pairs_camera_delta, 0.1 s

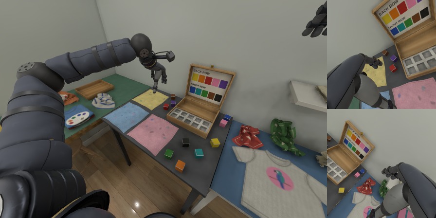R 312 -146 209, 0 77 64, 42 -58 69, 96, tips 15 -12 123, 21 106 124, 4 106 125, -13 107 122, -28 104 102. L -19 -120 566, 0 77 64, -41 58 -70, 96, tips 15 9 124, 23 -102 125, 6 -103 125, -10 -40 66, -21 -39 60. Base. Head 25 40. Camera 1373, 0 -77 -64

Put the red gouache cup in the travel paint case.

R: position x=+0 y=+0 z=+0 | L: position x=+7 y=+1 z=+46 rotation rx=+0.0 ry=-0.8 rz=-0.6 grip=-12 thumb thumb_x=+0 thumb_y=-12 thumb_z=+2 index index_x=+0 index_y=+5 index_z=+1 middle middle_x=+0 middle_y=+2 middle_z=+0 ring ring_x=+0 ring_y=+0 ring_z=-1 little little_x=+0 little_y=+0 little_z=-1
